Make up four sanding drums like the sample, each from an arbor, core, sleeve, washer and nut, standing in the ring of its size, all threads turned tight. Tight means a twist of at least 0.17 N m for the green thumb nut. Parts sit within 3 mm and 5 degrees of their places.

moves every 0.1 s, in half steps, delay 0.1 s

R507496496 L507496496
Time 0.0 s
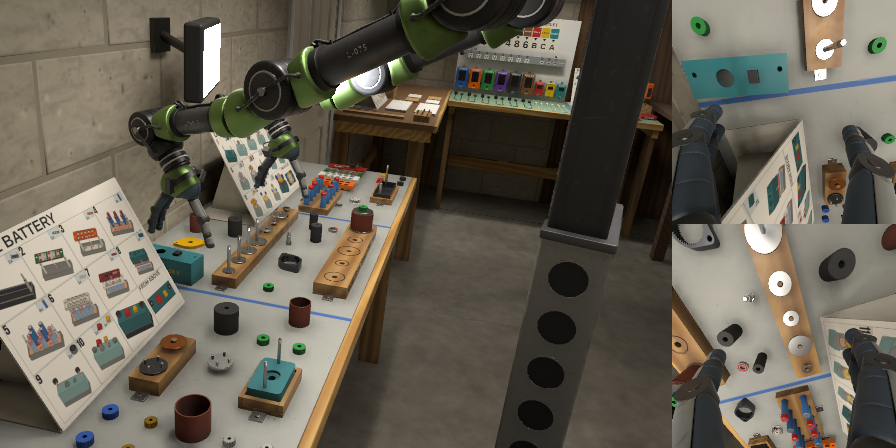C521 R474628643500600500411500546126t500425646i512574647m488574647e530541611 L427628550500600500589500454126t500575645i512426647m488426647e481541516

hold
hold
hold
hold
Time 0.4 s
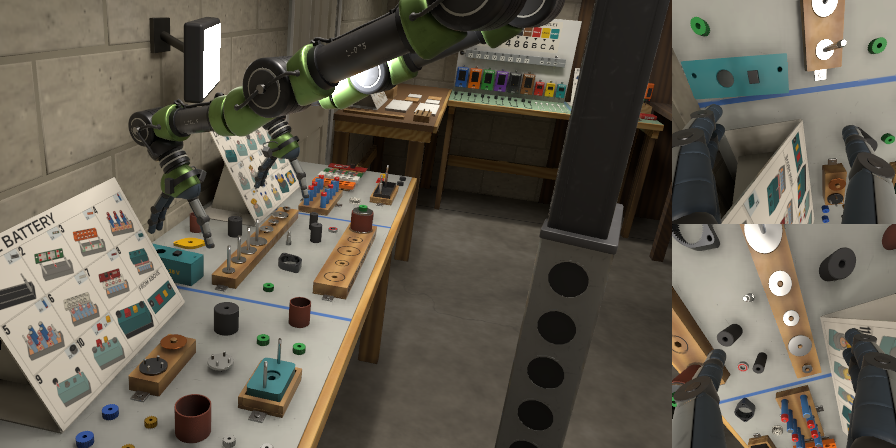C521 R474628643500600500411500546126t500425646i512574647m488574647e529541611 L427628550500600500589500454126t500575645i512426647m488426647e480540516

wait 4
R505494496501498502500t500501500i500499500m500499500 L506496495501498502500t500499500i500501500m500501500
R497488505504490505500t500509500i500491500m500491500 L502496499503490503500t500491500i500509500m500509500
R489484515508480509500t500512500i500488500m500488500 L498498504504478507500t500488500i500512500m500512500
R486480523509470511500t500511500i500489500m500489500 L495498510505466509500t500489500i500511500m500511500
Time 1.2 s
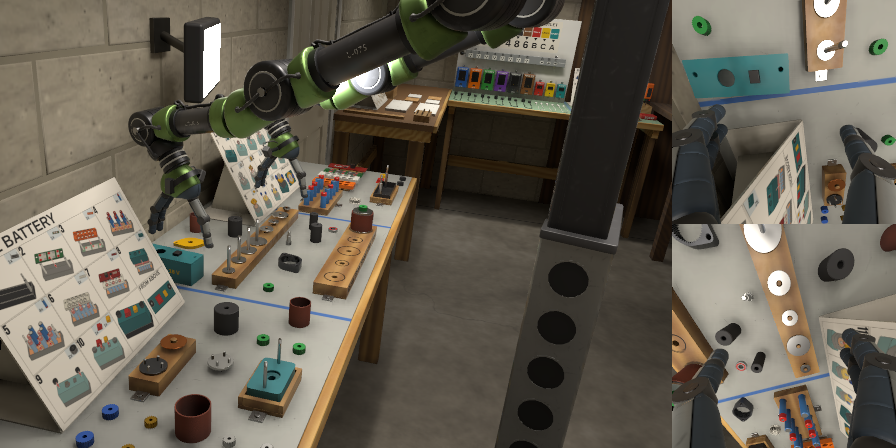C521 R473627644499600501410499544120t500431646i512568647m488568647e530541611 L427628550500600500590501457121t500570646i512432647m488432647e481541515

R488482529509462511500t500510499i500490499m500490499 L498498513505458509500t500489500i500511500m500511500
R492484531511456509500t500511500i500489500m500489500 L498496515505452506500t500489500i500511500m500511500
R499488533509452508500t500511500i500489500m500489500 L500496516504448505500t500489500i500511500m500511500
R508492533507448505500t500512500i500488500m500488500 L503494516503448503500t500489500i500511500m500511500
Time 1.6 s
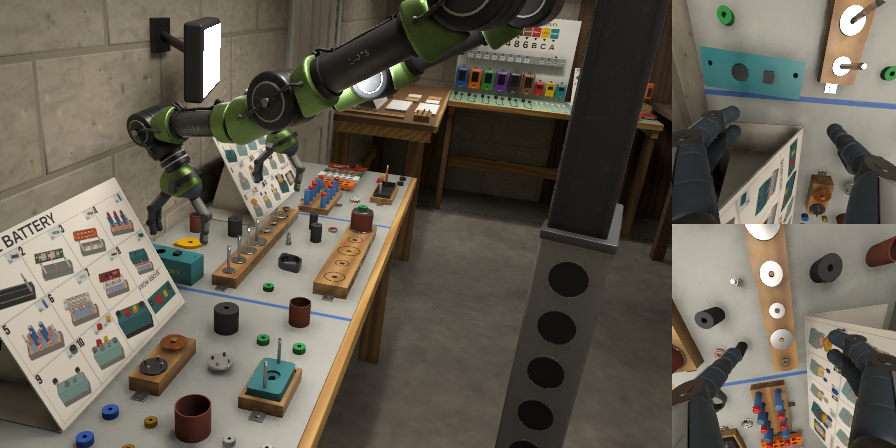C521 R471625649493600505403492525092t500445646i512554647m488554647e531544610 L425628553495600502597505477093t500556646i512446647m488446647e482545514

R516496534507446502500t500511500i500489500m500489500 L507494515500446503500t500489497i500511496m500511496
R525498534506446500500t500511500i500489500m500489500 L512496511498446501500t500489493i500511492m500511492
R532500531504446499500t500509500i500493500m500493500 L517498507497446500500t500488486i500513485m500513485
R541500528505448496500t500502500i500498500m500498500 L521498503497446500500t500488486i500512487m500512487
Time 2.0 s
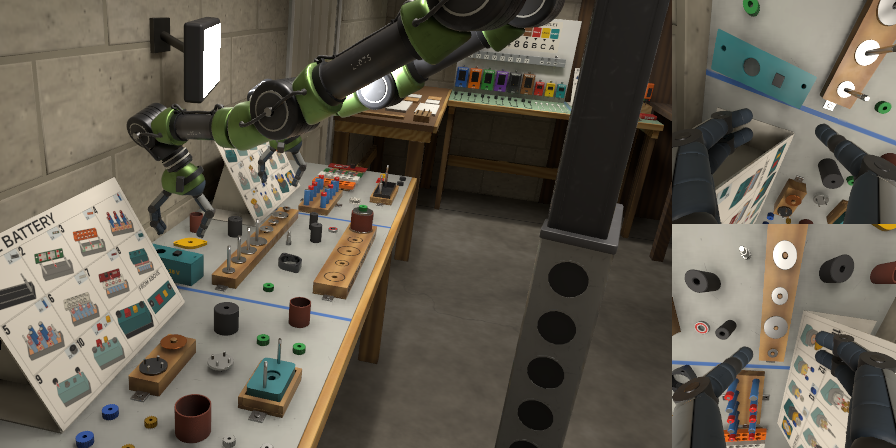C521 R473625655490599505401490493063t500459646i512540647m488540647e535551608 L426628556493600499599507509059t500539639i512463639m488463639e485549511

R548502525503448495500t500508499i500493499m500493499 L526498499496448498500t500489491i500511492m500511492
R558504521502452490500t500501500i500499500m500499500 L530498492495448497500t500501500i500499500m500499500
R567504516501454489500 L534498487495448497500t500494496i500504498m500504498
R576504511501460489500t500497500 L535498480495446497500t500498498i500504499m500504499
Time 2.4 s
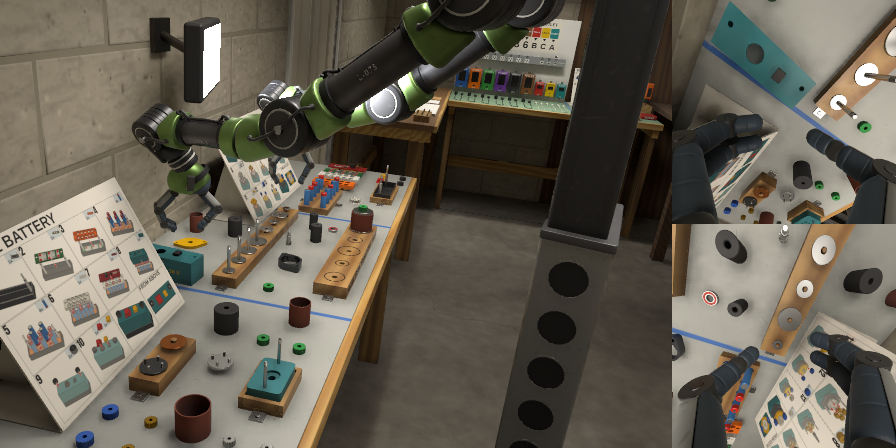C521 R480626659493600503406494467058t500463646i512537647m488537647e542559606 L429628555495600495593506536045t500532631i512470632m488470632e490557508

R583502507499462490500 L539498474493446498500t500498498i500503499m500503499
R592502502498466489500 L542496469493446498500t500499500i500501500m500501500
R598500500496470490500 L545496463495448497500t500489496i500507498m500507498
R602500496496474490500 L545498458496448498500t500497500i500502500m500502500
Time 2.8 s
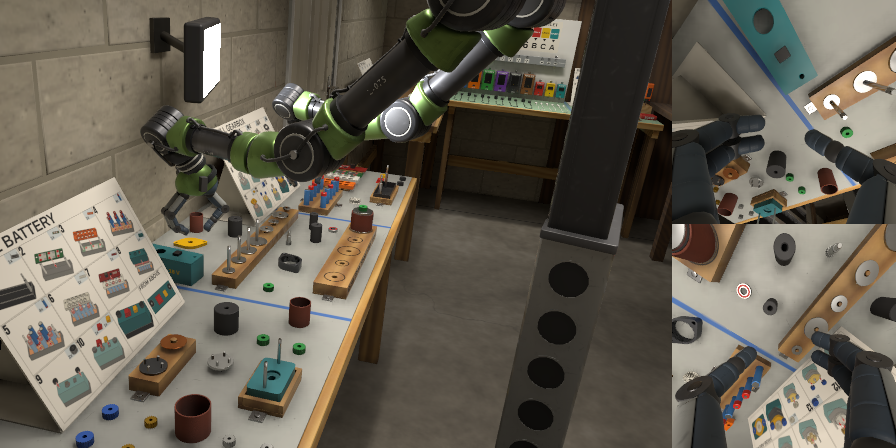C521 R492626660497600502413498451060t500461645i512538647m488538647e550566603 L434628552498600491581507558038t500528629i512474631m488474631e496564504

R607500492496476493500 L544498453497446500500t500495499i500505499m500505499
R610500489498478494500 L546500449498446501500t500503502i500498501m500498501
R612498485498480494500 L546500446498446501500
R615498482498482494500 L546500444500448500500
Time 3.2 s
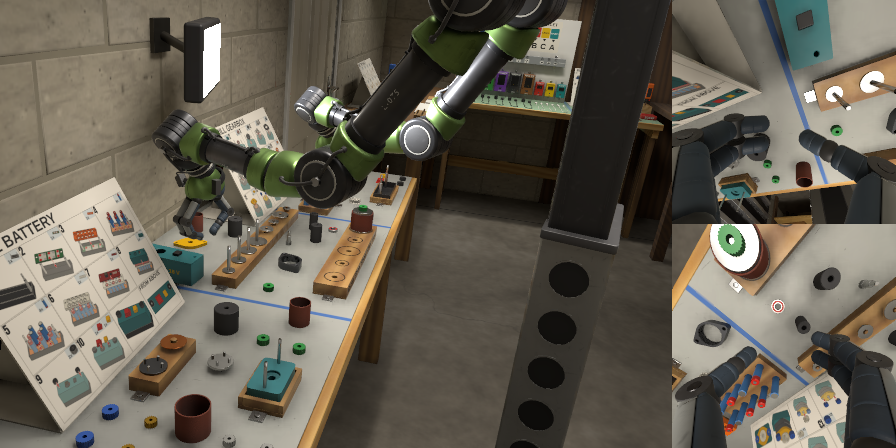C521 R508626659500600500420500440060t500461645i512538647m488538647e562575599 L441628545501599489562508578030t500524628i512477630m488477630e505573497

R615496480496482495500 L545500442501448502500t500501501
R613496478497482497500 L545500442501448502500
R612496477499482498500 L545500442503450503500
R609494476499484498500 L544500441503450503500
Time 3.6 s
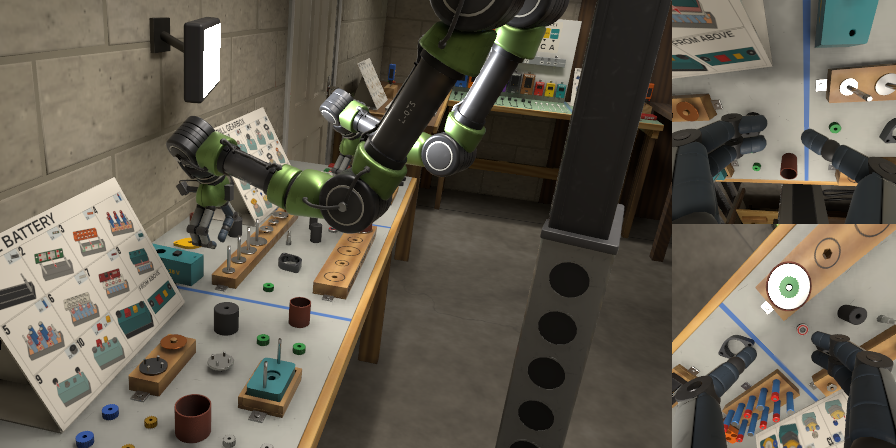C521 R525626656502600498426501433060t500461645i512538647m488538647e575582592 L448628537503599490538508592033t500526629i512476631m488476631e516580490

R608494475499484498500 L542500442503452503500
R604494476499484498500 L541502443504454502500
R598494476500482500500 L538502446504456502500
R588494476500482500500 L533502450504458505500
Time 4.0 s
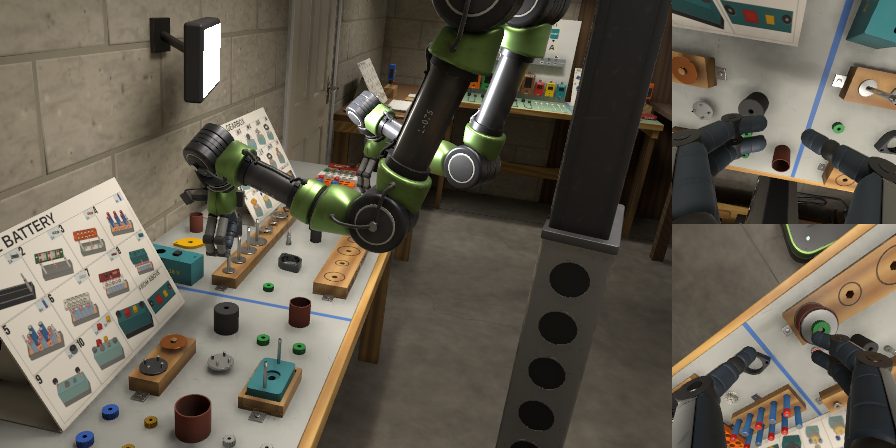C521 R541625653503600498432500426060t500461645i512538647m488538647e588586584 L454628528504600493513506599033t500526630i512476631m488476631e527585483

R581494477501482502500 L530502452504460505500
R572494479501480502500 L527502458505462506500
R565496480503480503500 L525502462505464506500
R554496482504478505500 L521502469507466508500
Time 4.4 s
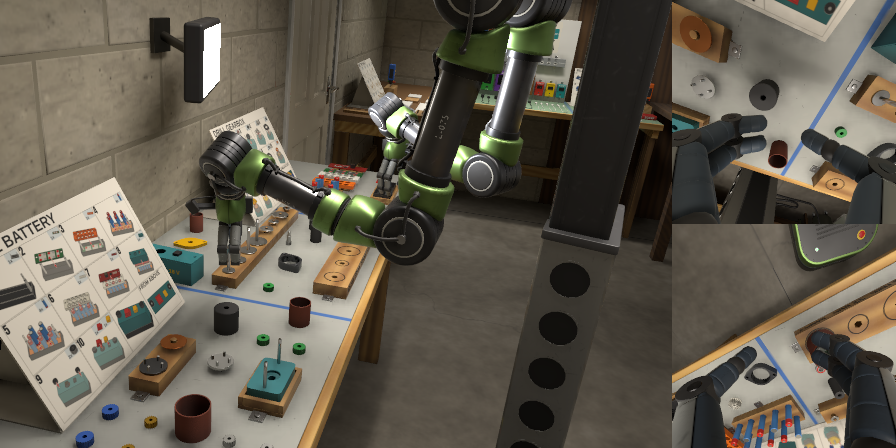C521 R554625650502600498440500420060t500461645i512538647m488538647e597588575 L459628521503600496491504600033t500526630i512476631m488476631e538587477

R542496484504478505500 L517502474507468508500
R528496489503482503500
L508500491503486503500
hold
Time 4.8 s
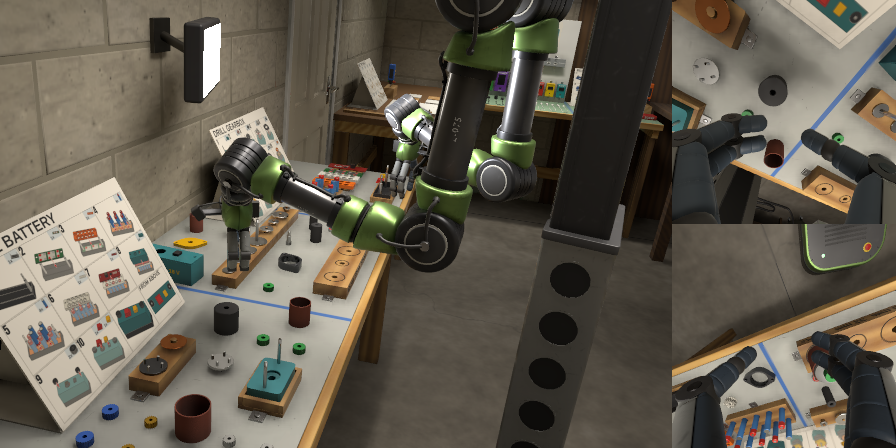C521 R560624648500600500450500414060t500461645i512538647m488538647e604588567 L461629517500600500475500597033t500526630i512476631m488476631e546588474

hold
hold
hold
hold
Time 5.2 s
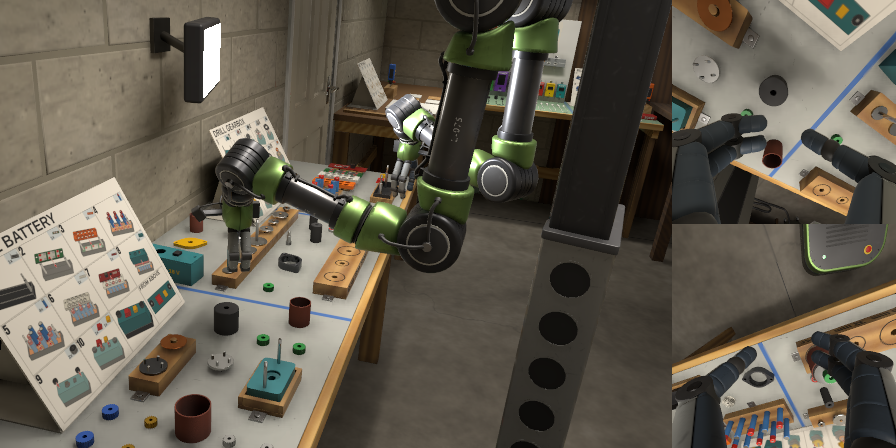C521 R560624648500600500450500413060t500461645i512538647m488538647e604588567 L461629517500600500474500597033t500526630i512476631m488476631e547588474

hold
R504498499 L503498497
R504498499 L503498497
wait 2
R503498497
R503488497e502490499 L503488497e500490500
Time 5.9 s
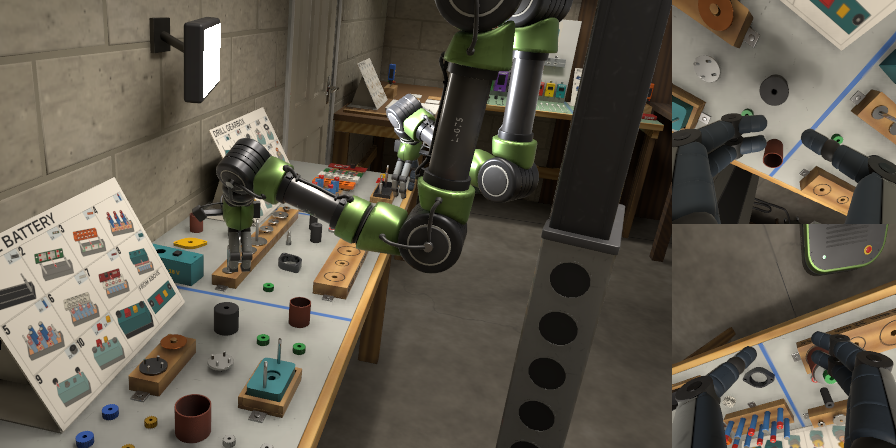C521 R560624648500600500450500413060t500461645i512538647m488538647e604588567 L462629517500600500474500597033t500526630i512476631m488476631e547588474

R502472499e502474499 L502472499e500474500
R502452499e500456500 L502452499e498456501
R502438499e498446501 L502440499e498446501
R502434499e498442501 L502434499e497442500
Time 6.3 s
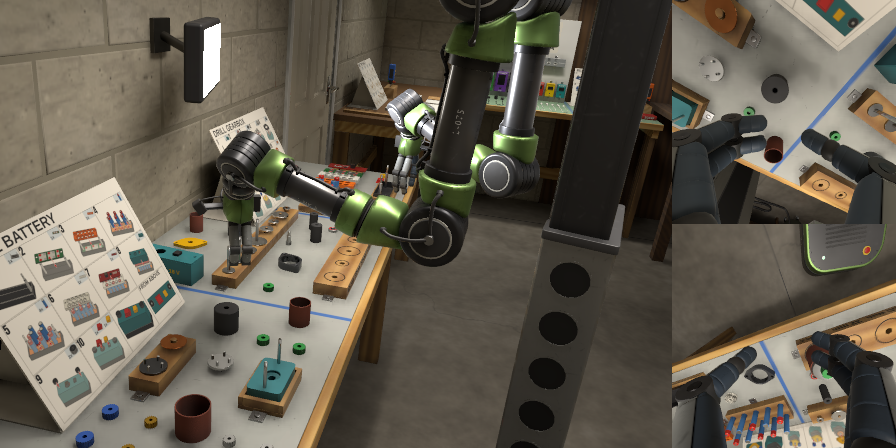C521 R560619648500600500450500413060t500461645i512538647m488538647e604585567 L462624517500600500474500597033t500526630i512476631m488476631e547585474

R502440499e500442500 L502438499e498442501
R502454499e502446499 L502452499e500446500
hold
hold
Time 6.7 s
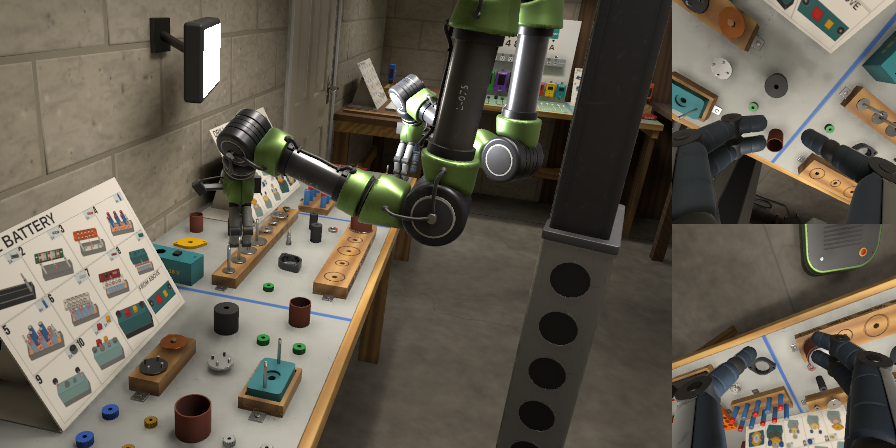C521 R560610648500600500450500413060t500461645i512538647m488538647e604575567 L462615517500600500474500597033t500526630i512476631m488476631e547575474

hold
hold
hold
B502496502
B507488506
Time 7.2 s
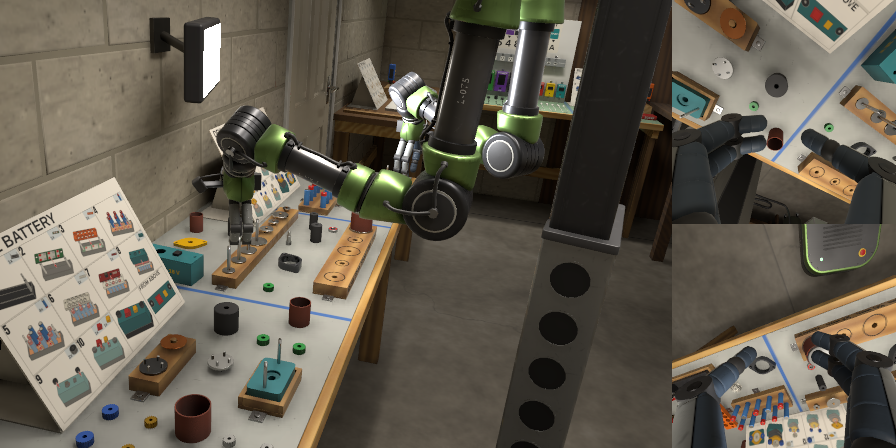C521 R560610648500600500450500413060t500461645i512538647m488538647e604574567 L462615517500600500474500597033t500526630i512476631m488476631e547574474

B514478510
B520468515
R501506513498500501500 B525459519
B529452523
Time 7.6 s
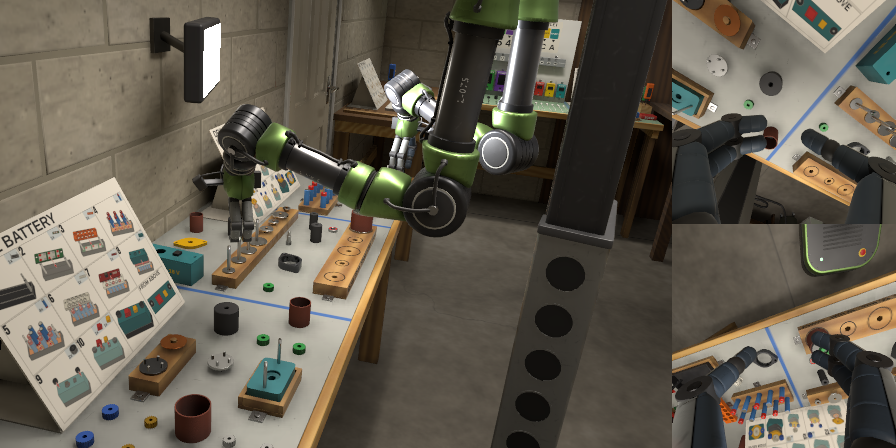C521 R556609655500600501453501412060t500461645i512538647m488538647e602574576 L461615522500600501472499596033t500526630i512476631m488476631e547574482

B533447525
B535443527
B536442527
B536442527
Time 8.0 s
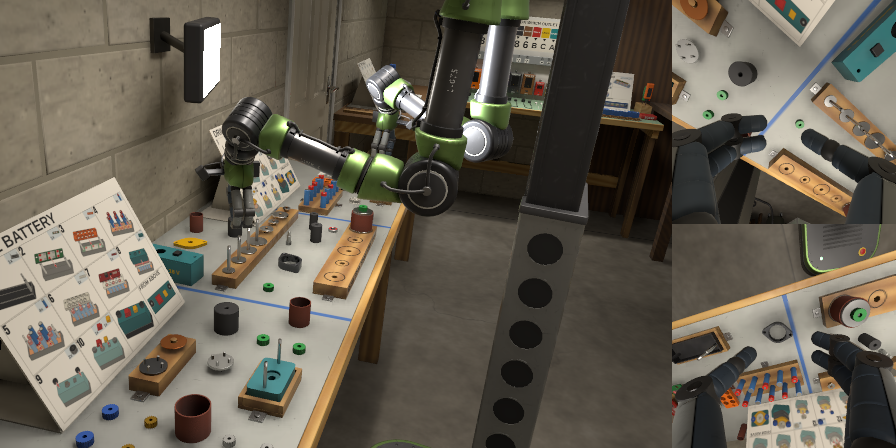C521 R542610682499600500460500408060t500461645i512538647m488538647e593574609 L458615541500600500464500593033t500526630i512476631m488476631e547574510

B535445526
B532449525
B528455522
B523461518
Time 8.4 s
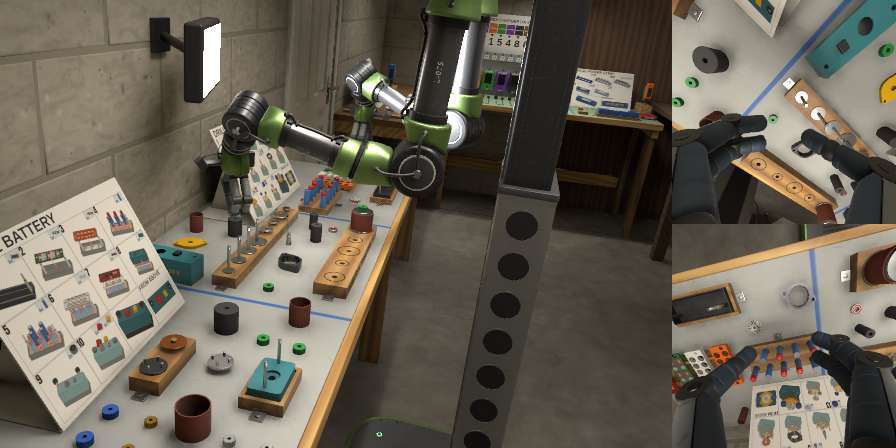C521 R527610704500600500467500406060t500461645i512538647m488538647e584574634 L453615558500600500457500590033t500526630i512476631m488476631e545574532

R503494492 B518470514
B512480510
B506491505
hold
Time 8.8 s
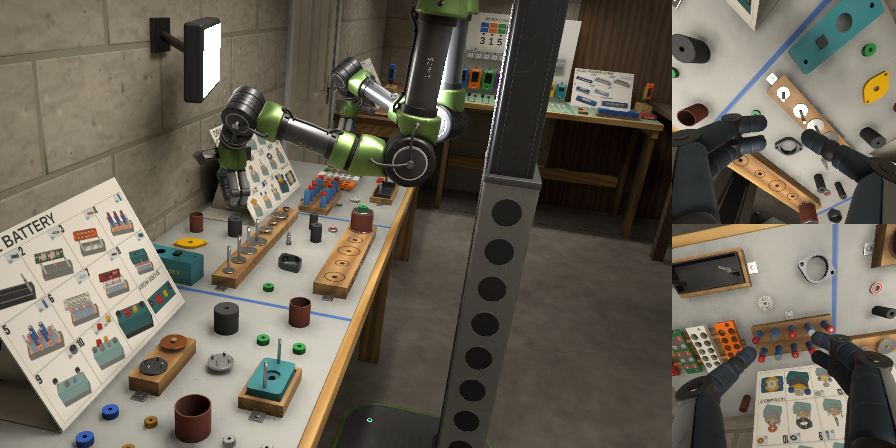C521 R519610714500600500470500405060t500461645i512538647m488538647e580574643 L451615565500600499454500589033t500526630i512476631m488476631e544574541

hold
hold
hold
hold
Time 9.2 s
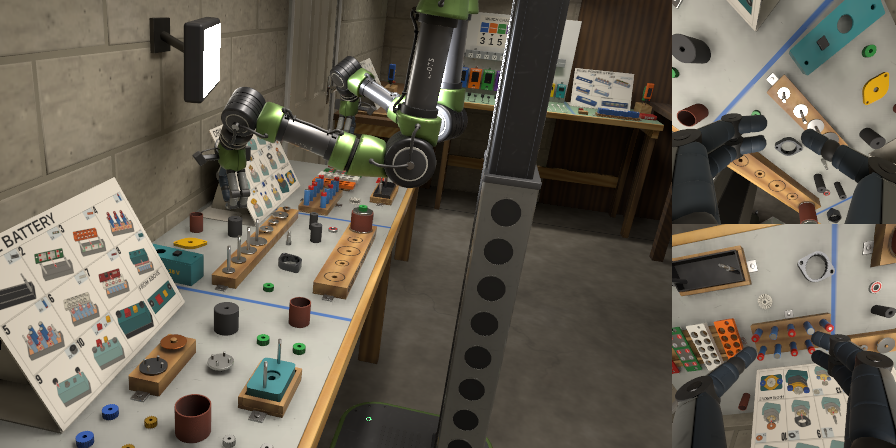C521 R519609713499600500470500404060t500461645i512538647m488538647e579574644 L451615564500600500454500589033t500526630i512476631m488476631e544574541

L500520503
L502540499
L503566495
L503578492
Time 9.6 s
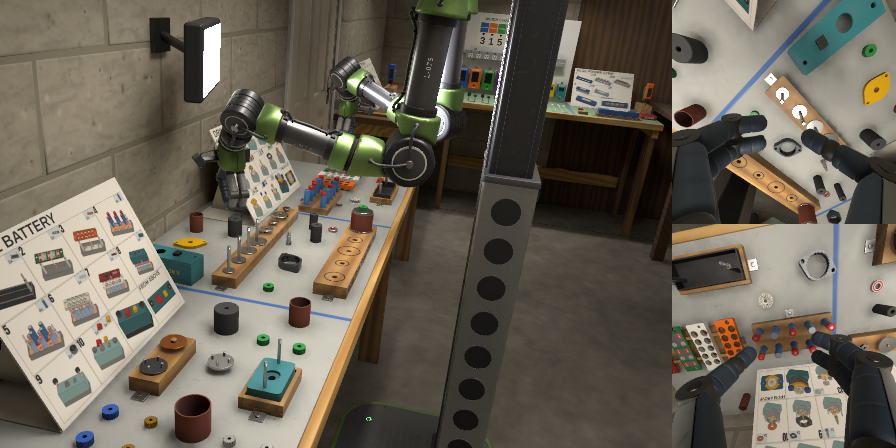C521 R518610714500600500470500405060t500461645i512538647m488538647e579574644 L450617565500600500454500589033t500526630i512476631m488476631e544574541

L502576493
L502564496500498500500
L502542499
L502522499
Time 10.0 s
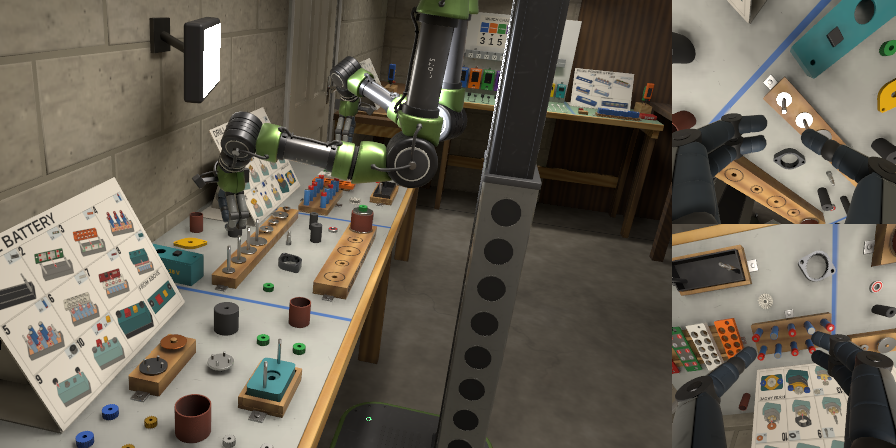C521 R519610714499600500470500405060t500461645i512538647m488538647e579574644 L451629564500600500453500589033t500526630i512476631m488476631e545574541

hold
hold
hold
hold
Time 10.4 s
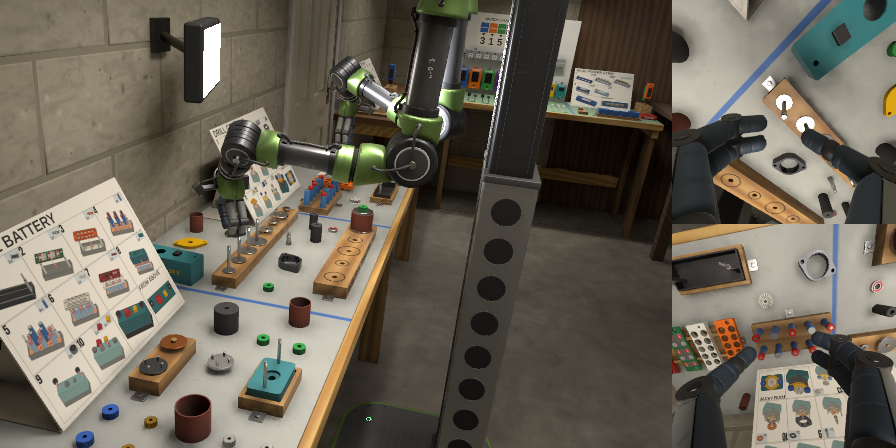C521 R519610714499600500470500405060t500461645i512538647m488538647e579574644 L451631564500600500453500588033t500526630i512476631m488476631e545574541

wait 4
L502522499
L502548496
L502578496501502502500
L502594496
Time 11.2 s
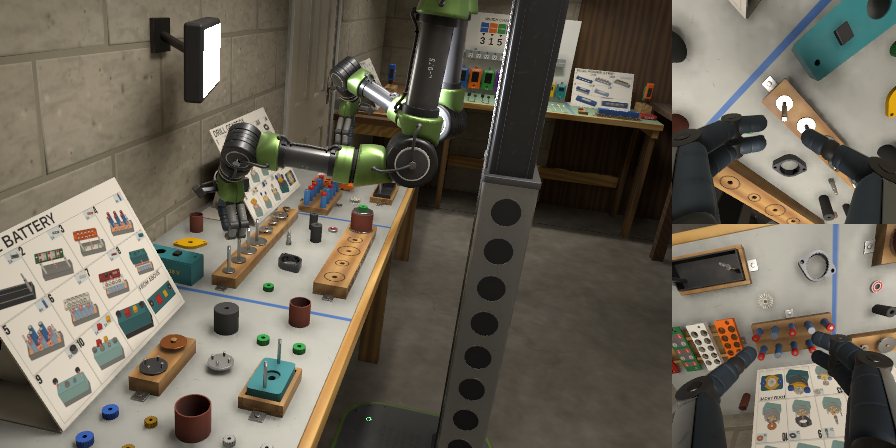C521 R519610714499600500470500405060t500461645i512538647m488538647e579574644 L451634564500600500453500588033t500526630i512476631m488476631e545574541

L502598499
L502592499
L503576500
L504558499t500496500i500504500m500504500
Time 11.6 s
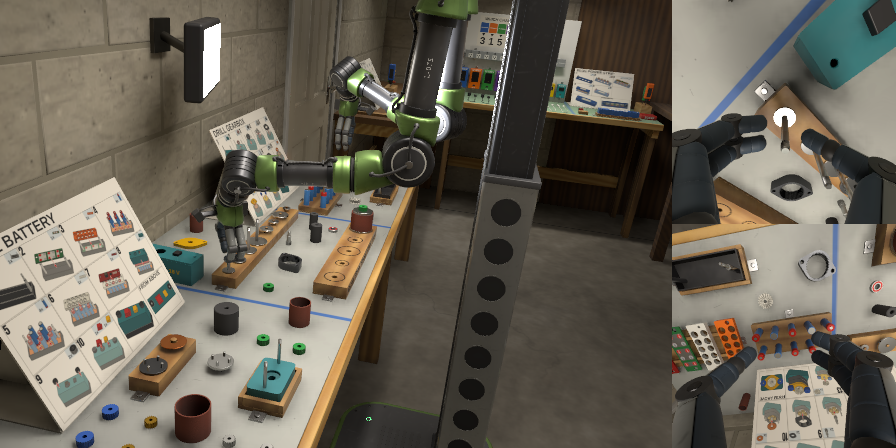C521 R519610714499600500470500405060t500461645i512538647m488538647e579574644 L450648564500600500454500589033t500526630i512476631m488476631e543574541

L502536499t500495500i500505500m500505500
Lt500495500i500505500m500505500
Lt500495500i500505500m500505500
Lt500495500i500505500m500505500
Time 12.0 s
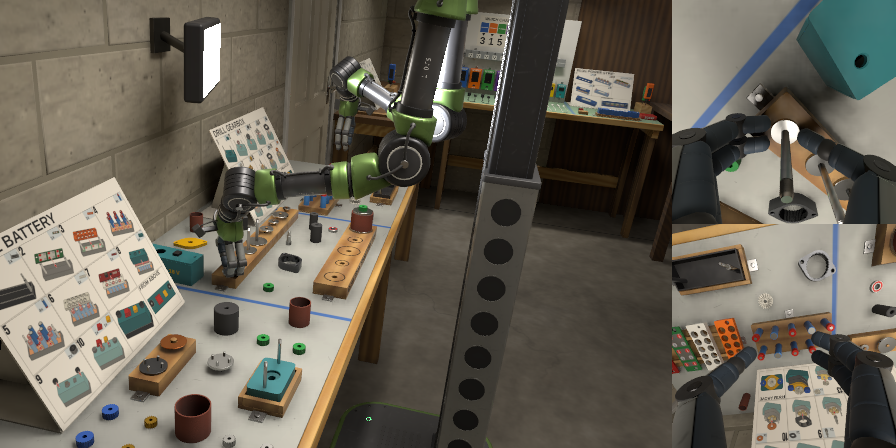C521 R519610714499600500470500405060t500461645i512538647m488538647e579574644 L450656564500600500454500589024t500521629i512480631m488480631e541574541

Lt500501500i500505500m500505500
Lt500502500i500505500m500500499
Lt500497499i500502499m500502499
Lt500495498m500502498
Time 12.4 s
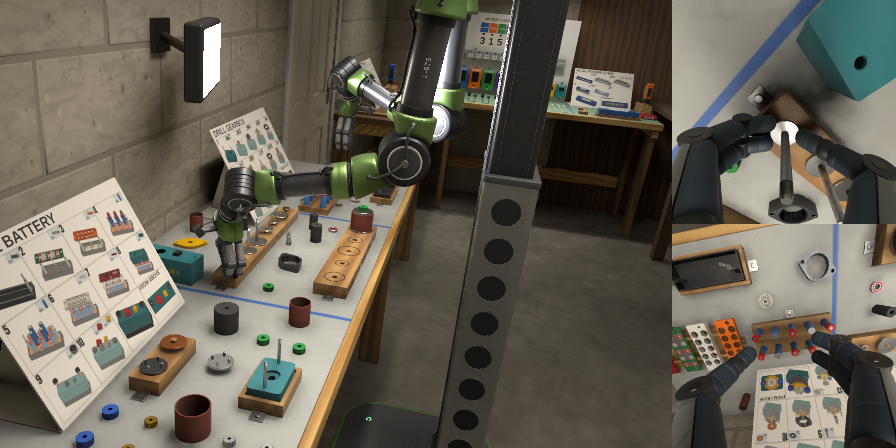C521 R519610714499600500470500405060t500461645i512538647m488538647e579574644 L450656564500600500454499589020t500520629i512484631m488482631e541574541

hold
Li500502499m500503499
Lt500496499i500503498m500504498
hold
L504500499
L504492499t500495499i500504498m500505498
L504480499
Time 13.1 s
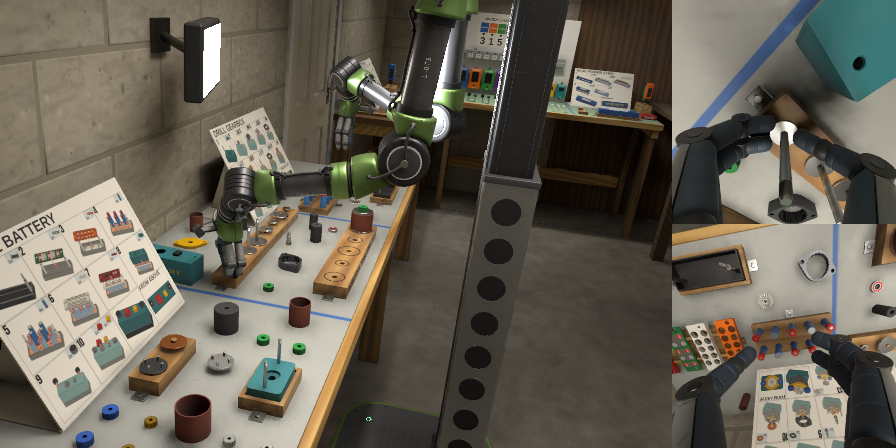C521 R519610714499600500470500405060t500461645i512538647m488538647e579574644 L450656564499600501454499589018t500517628i512483631m488482631e541574541

L504460499t500494497i500505497m500506497
L503438500t500492496i500506497m500507497
L508412501
L517390504t500491495m500508497
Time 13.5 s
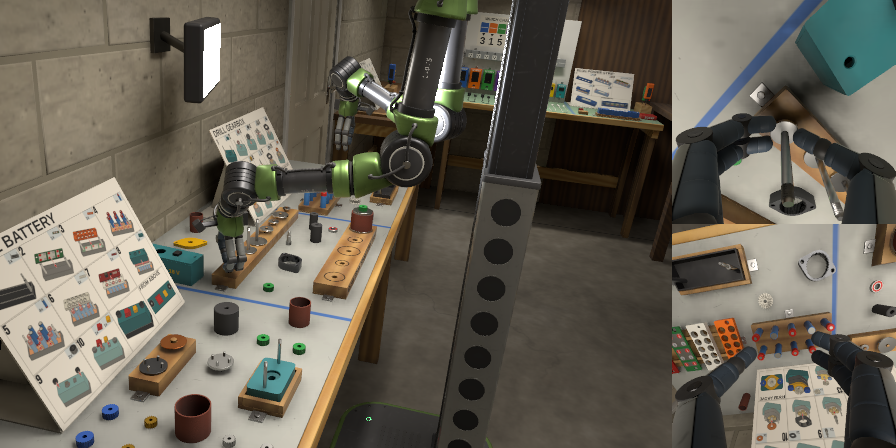C521 R518610714500600500470500405060t500461645i512538647m488538647e579574644 L450651564500600500454500589017t500517629i512484630m488482630e542574541

L542382509
L568386517t500490494i500507497
L602414525
L624444533t500489493i500508496m500509495
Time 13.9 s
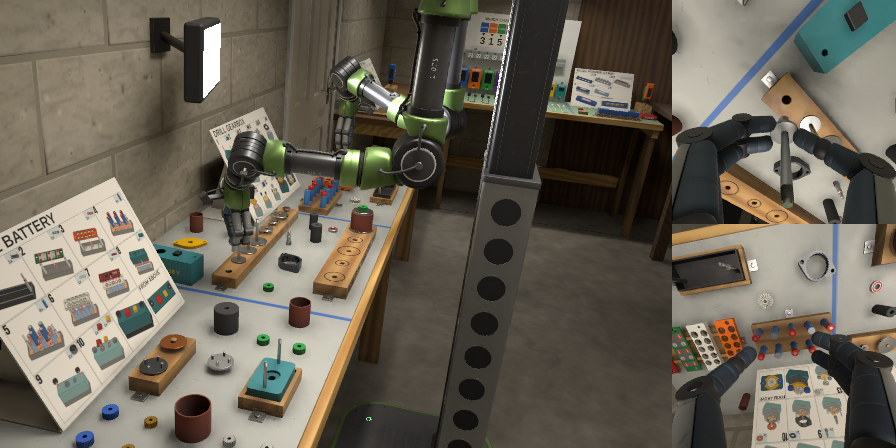C521 R519610714500600500470500405060t500461645i512538647m488538647e579574644 L455635565499600500454499589017t500517629i512484631m488482631e549574541

L641472537
L646486540
L649494540
L648498539
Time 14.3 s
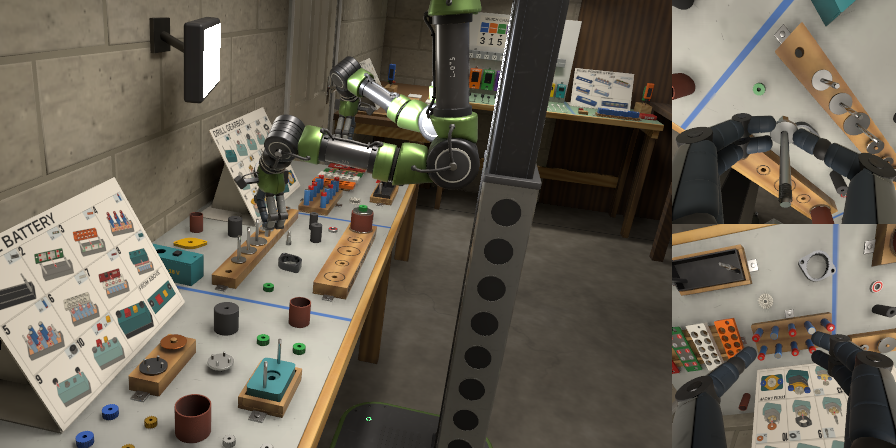C521 R519610714499600500470500405060t500461645i512538647m488538647e579574644 L474628571499600500454500589017t500517629i512484631m488482631e567572537

L649500537
L648504539
L645518535
L637538535500502500500
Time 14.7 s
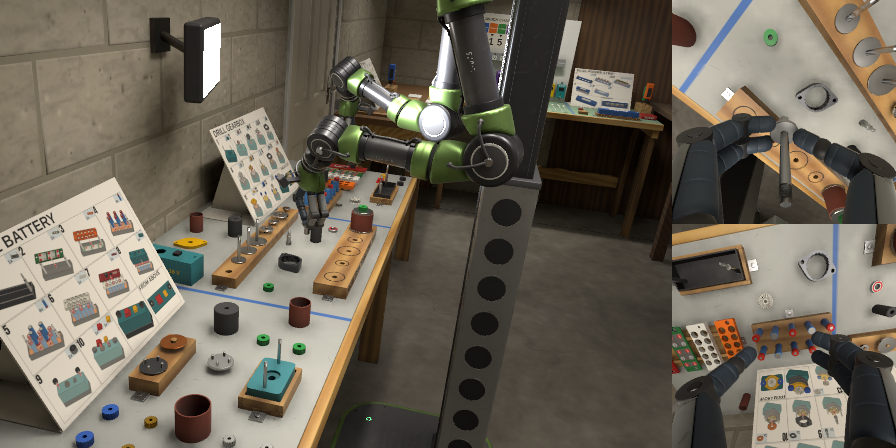C521 R519610714499600500470500405060t500461645i512538647m488538647e579574644 L497628577500600500454500589017t500517629i512484631m488482631e583565523

L609568527
L578590520
L545592512
L524580506
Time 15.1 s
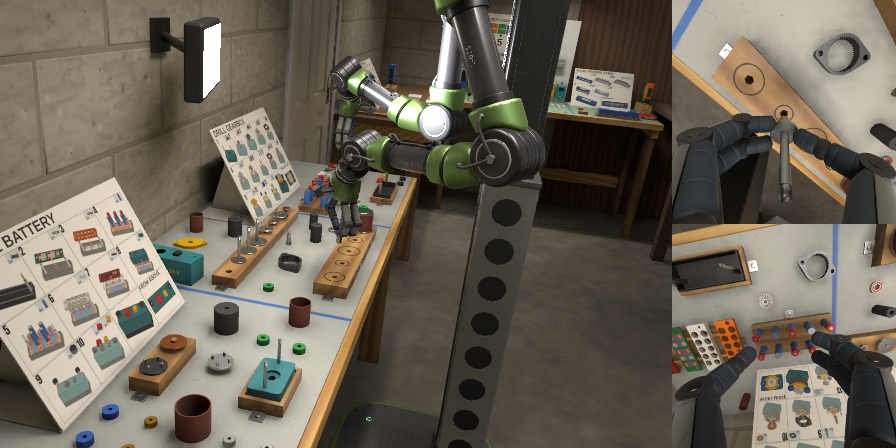C521 R519610714499600500470500405060t500461645i512538647m488538647e579574644 L515636582499600499454501589017t500517629i512484631m488482631e580561505

L511552504
hold
L503510500
hold
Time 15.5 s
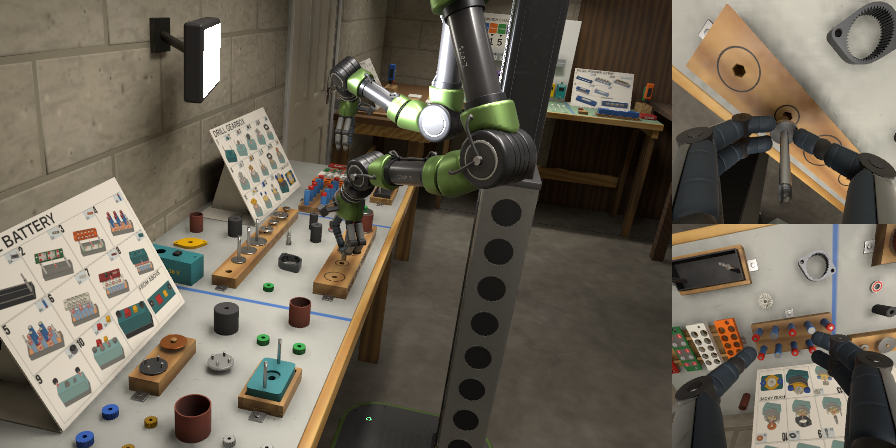C521 R519610714499600500470500405060t500461645i512538647m488538647e579574644 L518646583500600499454500589017t500517629i512484631m488482631e576561504

Li500507497m500510496
hold
hold
hold
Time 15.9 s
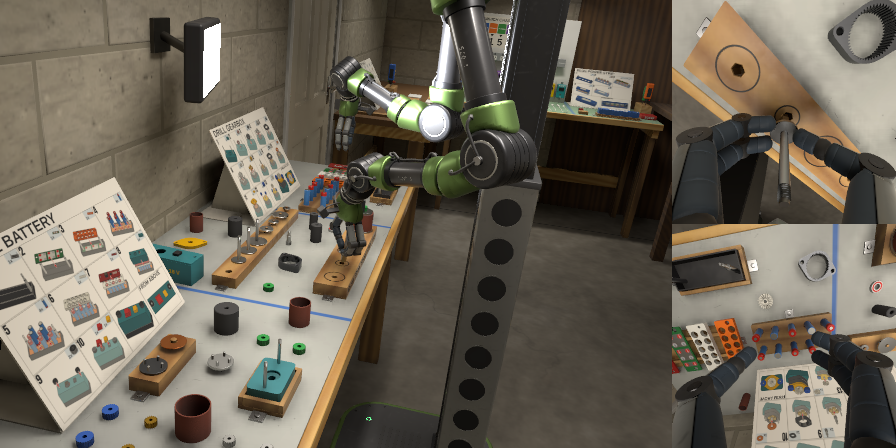C521 R519610714499600500470500405060t500461645i512538647m488538647e579574644 L518647583500600500454500589017t500517629i512483631m488482631e576561504

hold
L500500500
hold
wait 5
L498502501500500497500
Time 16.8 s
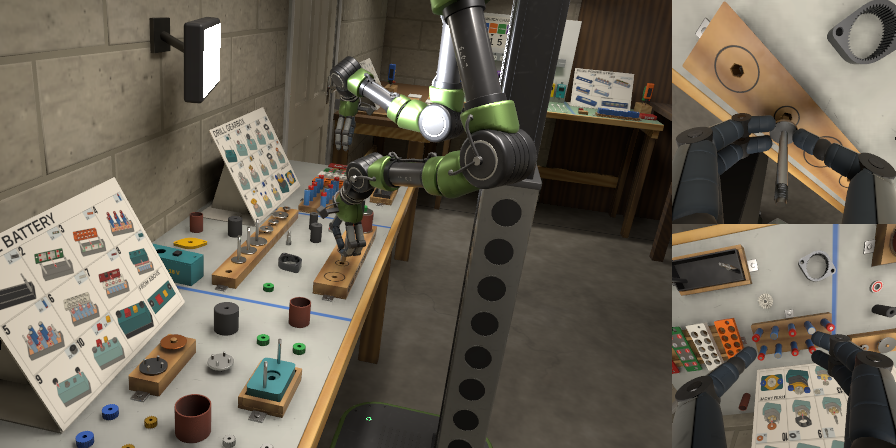C521 R519610714499600500470500405060t500461645i512538647m488538647e579574644 L518647583500600500454500589017t500517628i512483631m488481631e577561504

L495504504499500496500
L495504504
L497504503
L498504501
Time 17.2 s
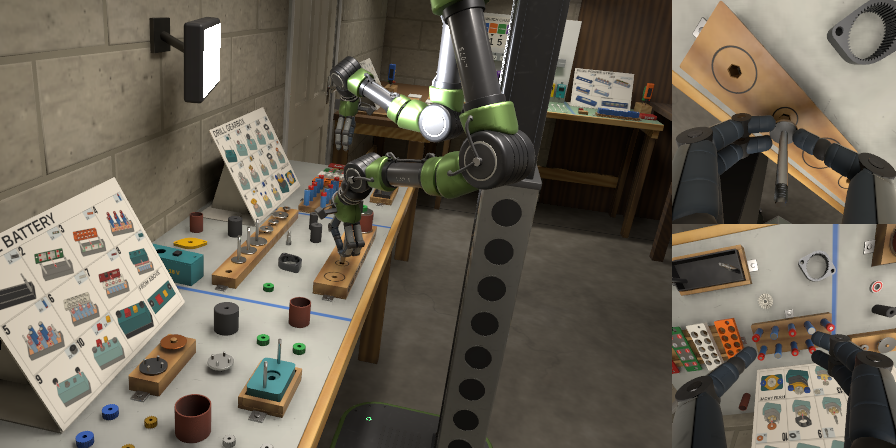C521 R519610714499600500470500405060t500461645i512538647m488538647e579574644 L517647583501600499454501589017t500517628i512483631m488481631e577562506

L500506500
L502510499
L502512499
hold
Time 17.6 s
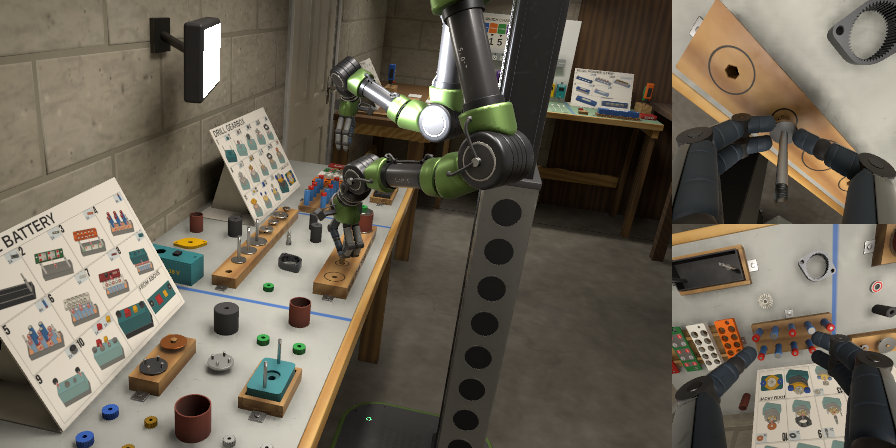C521 R519610714499600500470500405060t500461645i512538647m488538647e579574644 L517649583502600499454501589017t500517628i512483631m488481631e576563506

hold
hold
hold
L500510500
L500518500
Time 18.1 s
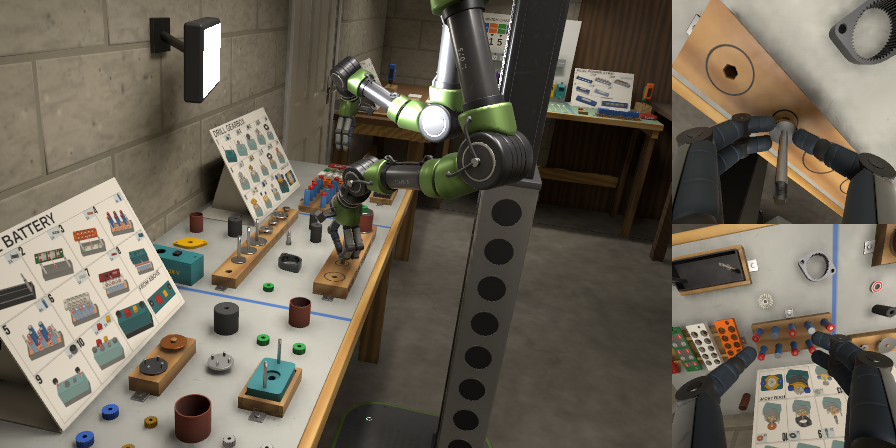C521 R519610714499600500470500405060t500461645i512538647m488538647e579574644 L517649583502600499454502589017t500517628i512483631m488481631e576563507

L502524499
L502524499m500511494
L502520499
L500516500
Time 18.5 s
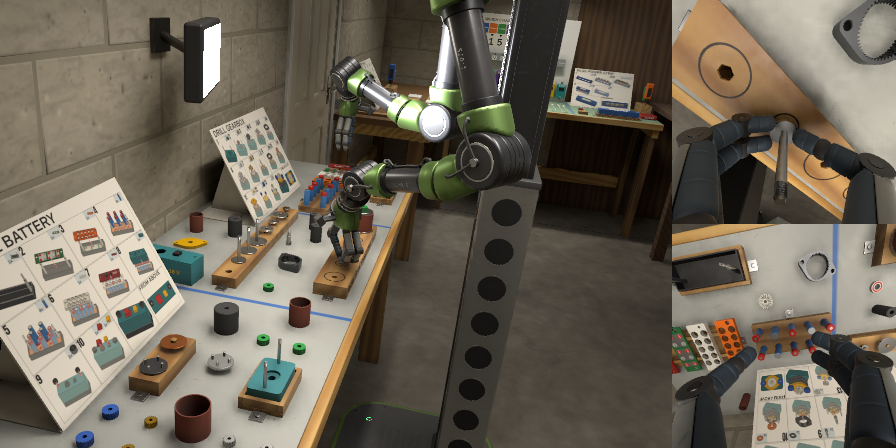C521 R519610714499600500470500405060t500461645i512538647m488538647e579574644 L517652583502600499454501589017t500517628i512483631m488481631e575563507

hold
hold
hold
hold
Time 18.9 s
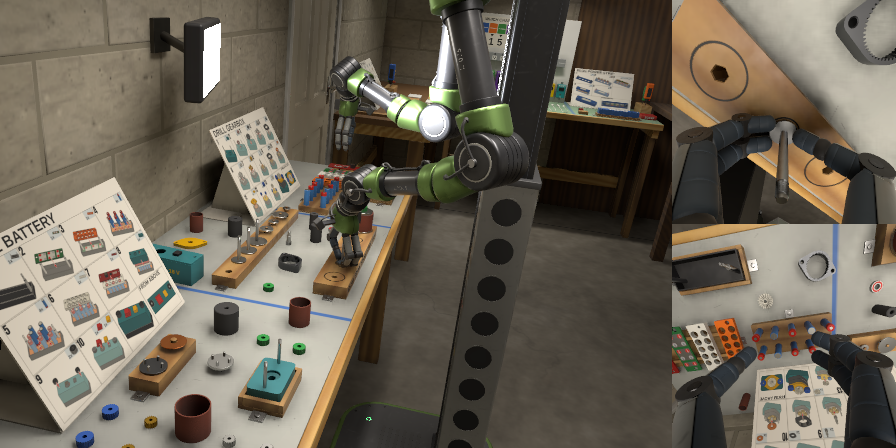C521 R519610714499600500470500405060t500461645i512538647m488538647e579574644 L517654583502600499454501589017t500517628i512483631m488481631e575564508

Lt500494497i500504498m500506497
L503500500t500499500i500501500m500501500
Lt500502500i500498500m500499500
Lt500503500i500497500m500497500
Lt500505500i500495500m500495500
Lt500507501i500493500m500494500
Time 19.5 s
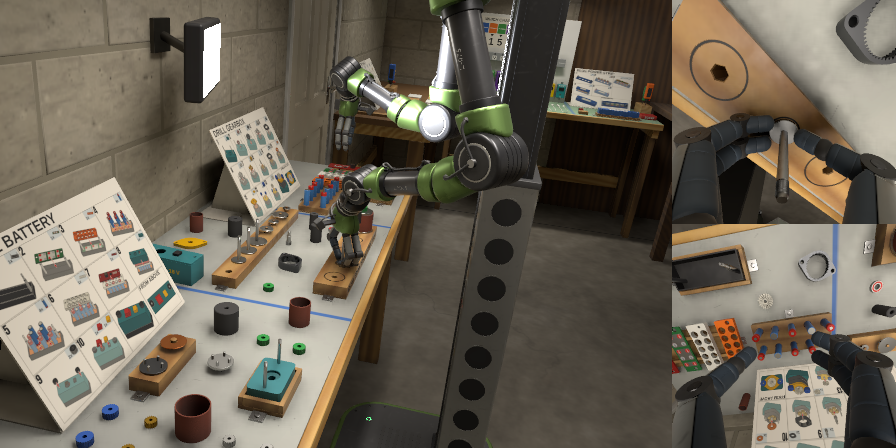C521 R519610714499600500470500405060t500461645i512538647m488538647e579574644 L517654584502600499454501589023t500520628i512481631m488479631e575564508

L500498500m500496500
hold
Li500499499
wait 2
L502498499
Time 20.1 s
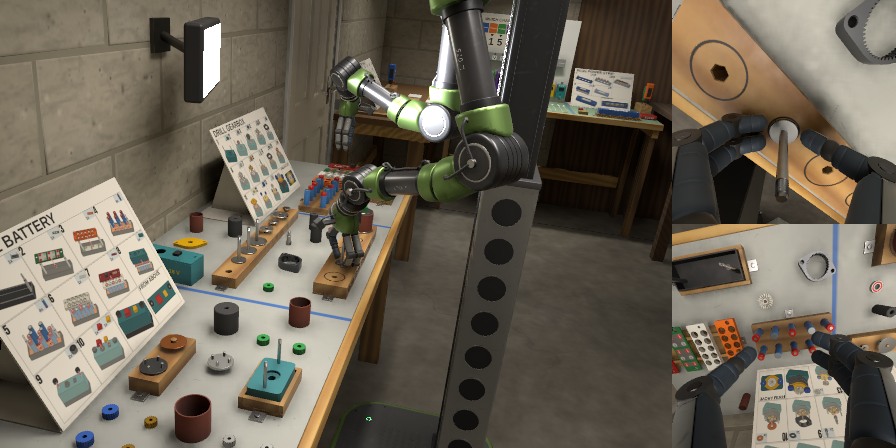C521 R519610714499600500470500405060t500461645i512538647m488538647e579574644 L517654584502600499454501589032t500525629i512476631m488475631e575564508

L502496499
L502492499
L502492499
hold
hold
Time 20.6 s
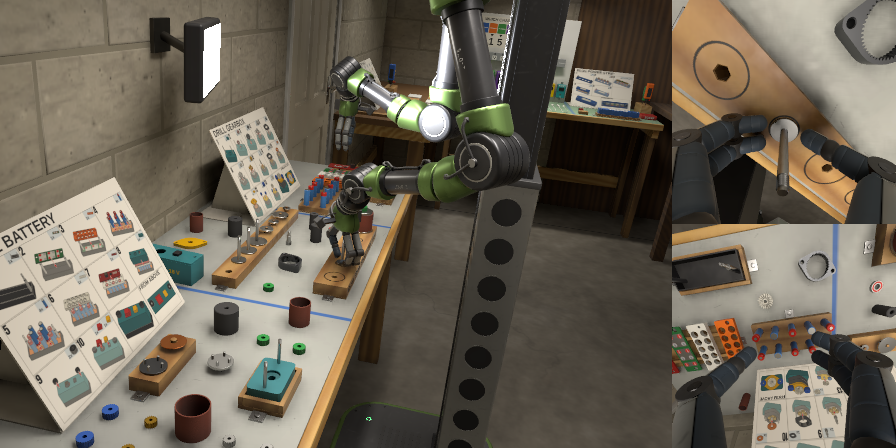C521 R519610714499600500470500405060t500461645i512538647m488538647e579574644 L517653583502600499454502589032t500525629i512476631m488475631e575563507

hold
hold
L500472500
L500444500
L500406500
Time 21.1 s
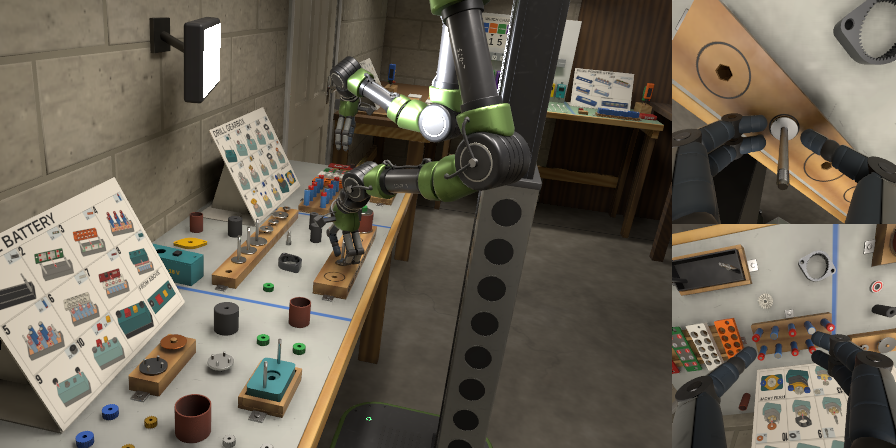C521 R519610714499600500470500405060t500461645i512538647m488538647e579574644 L517650584501600499454501589033t500525629i512476631m488475631e576563507

L497382500t500505500i500496500m500496499
L470380505500498500500t500509502i500491502m500492501
L437394510500496500500i500492501
L398426517500494500500i500495501
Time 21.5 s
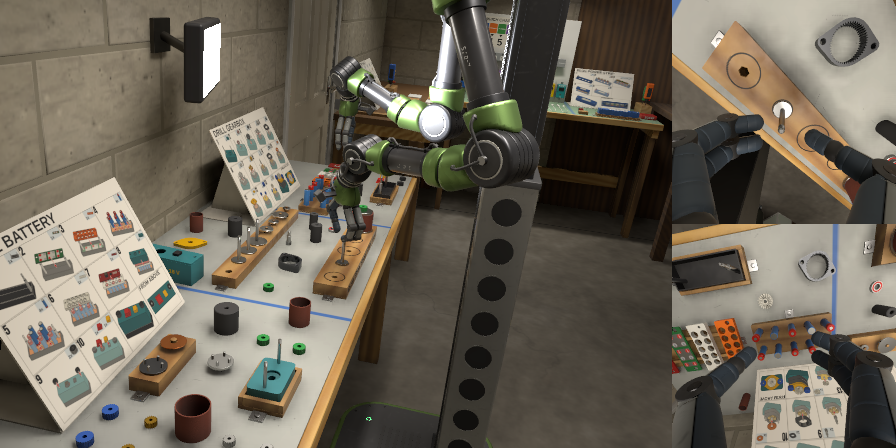C521 R519610714499600500470500405060t500461645i512538647m488538647e579574644 L515635584501600499454501589043t500531630i512470632m488470631e578561505

L371456522
L352480525500494500500
L345492526501494502500
L342496526501494502500
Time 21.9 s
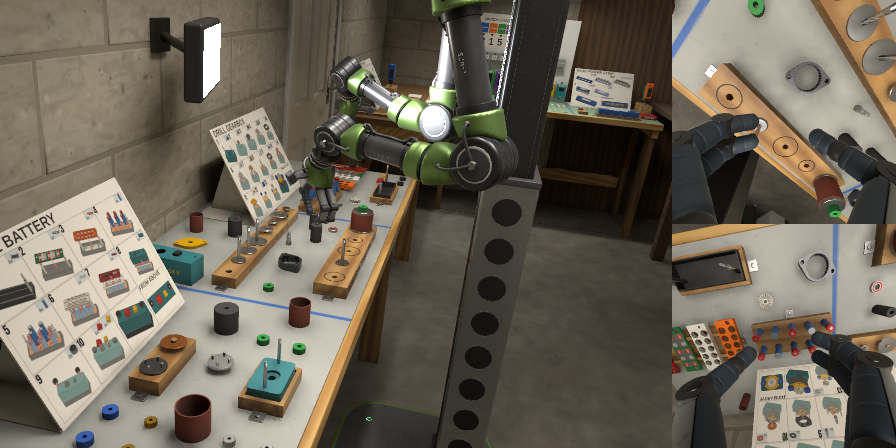C521 R519610714499600500470500405060t500461645i512538647m488538647e579574644 L493628588502600500451501587049t500534631i512468632m488467632e572569524

L345498526500494503500
L351500524500494503500
L361504523500494503500
L387512519500494503500
